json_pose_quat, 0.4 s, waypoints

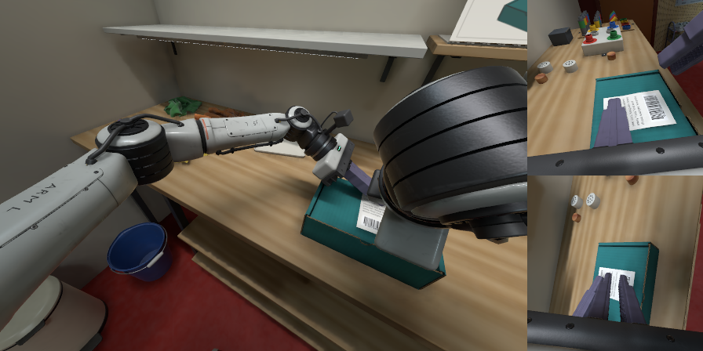R 365 -197 960, 46 -47 -76, -73 28 -62, 14. L 458 -215 896, -31 -81 -49, -93 36 0, 0. Base. Head 8 42. Camera 153 11 1210, 74 10 -67, 14 -99 0
{"right": {"position": [0.365, -0.197, 0.960], "rotation": [0.077, -0.494, 0.796, -0.341], "gripper": 0.014}, "left": {"position": [0.458, -0.215, 0.896], "rotation": [0.416, 0.487, -0.712, 0.287], "gripper": 0.000}, "base": [0.000, 0.000, 0.000], "head": [0.140, 0.732]}

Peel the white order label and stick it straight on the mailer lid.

{"right": {"position": [0.366, -0.252, 0.987], "rotation": [0.161, -0.545, 0.796, -0.208], "gripper": 0.040}, "left": {"position": [0.421, -0.198, 0.891], "rotation": [0.412, 0.489, -0.715, 0.283]}}
